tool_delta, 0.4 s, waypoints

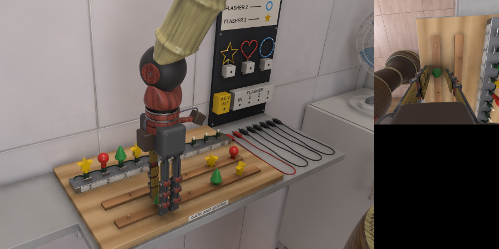R -32 467 596, 0 100 0, -57 0 82, 43. Camera 518, 2 45 89, 100 -5 0

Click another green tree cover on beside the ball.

R500501501500500500473
